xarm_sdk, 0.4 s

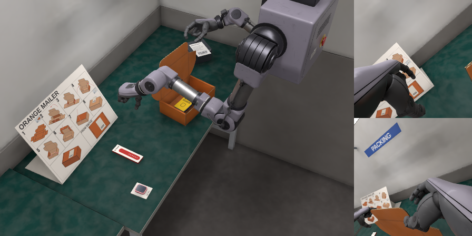R 494 -140 1060, 8 90 -42, 100 -7 3, 39, tips 15 20 124, 23 74 125, 5 74 125, -11 40 66, -27 38 60. L 556 268 940, 19 8 -98, -98 -8 -20, 45, tips 15 -5 124, 24 -87 126, 5 -44 74, -11 -40 66, -27 -37 60. Base. Camera -312 1203 2112, 39 -59 -71, -84 -55 0
right.set_servo_cartesian([493.8, -140.1, 1059.8, 175.6, -65.1, 89.7])
right.set_gripper_position(346)
right.move_thumb(15.0, 19.6, 124.0)
right.move_index(22.9, 73.7, 125.3)
right.move_middle(5.0, 73.6, 125.1)
right.move_ring(-11.3, 40.4, 66.3)
right.move_little(-27.1, 37.7, 59.6)
left.set_servo_cartesian([556.4, 267.8, 940.1, -168.6, 3.4, -84.8])
left.set_gripper_position(399)
left.move_thumb(15.0, -5.2, 124.2)
left.move_index(24.1, -87.0, 125.8)
left.move_middle(5.0, -43.5, 74.3)
left.move_ring(-11.3, -40.2, 65.7)
left.move_little(-27.0, -37.3, 59.5)
base.move(0.0, 0.0, 0.0)

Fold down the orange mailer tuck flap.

right.set_servo_cartesian([494.7, -141.1, 1056.5, 175.4, -64.9, 89.8])
right.move_thumb(15.1, 19.5, 124.0)
right.move_index(22.9, 73.3, 125.3)
right.move_middle(5.0, 73.3, 125.2)
right.move_ring(-11.3, 40.9, 66.1)
right.move_little(-27.1, 37.7, 59.7)
left.set_servo_cartesian([548.5, 256.6, 968.6, -161.4, 8.0, -99.4])
left.set_gripper_position(286)
left.move_thumb(15.1, -14.8, 124.2)
left.move_index(23.3, -78.3, 125.8)
left.move_middle(5.0, -43.5, 74.2)
left.move_ring(-11.4, -40.2, 65.7)
left.move_little(-27.3, -37.2, 58.9)
base.move(-0.2, 0.1, 0.0)
